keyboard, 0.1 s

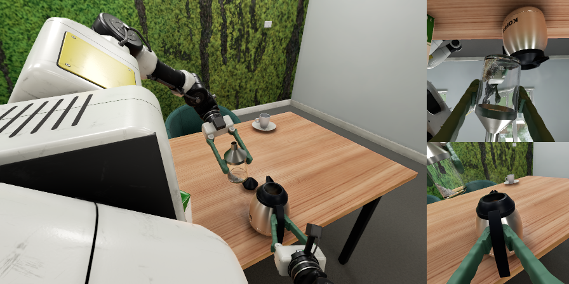R 187 511 428, -3 24 97, 100 0 3, 13. L 72 399 552, 41 50 -76, 91 -17 38, 64. Camera 1360, 0 51 86, 100 0 0

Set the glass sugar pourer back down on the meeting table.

R> x13 L> a6 f4 s1 e2 j1 x9
